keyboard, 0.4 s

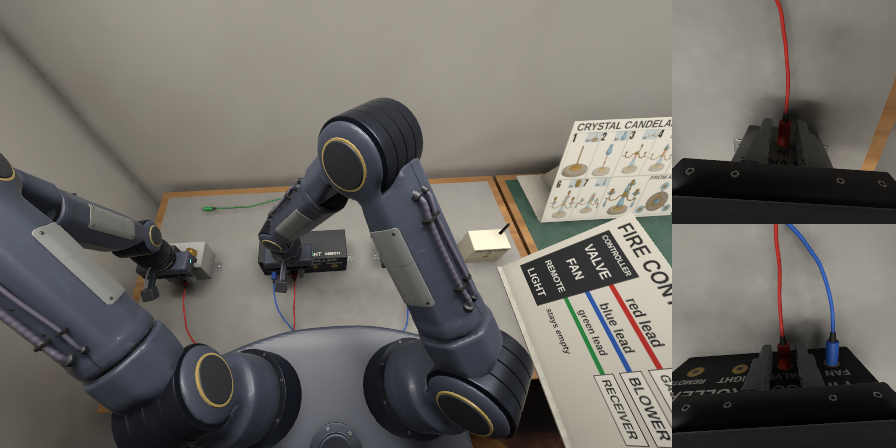R -109 726 296, 0 100 0, -100 0 -7, 27. L -391 725 275, 0 100 -1, -100 0 -7, 27. Base. Head -4 58. Camera 1573, 0 85 53, 100 0 0

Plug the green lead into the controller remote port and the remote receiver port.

R> d8 r73 s7 e7 L> r75 s11 q7
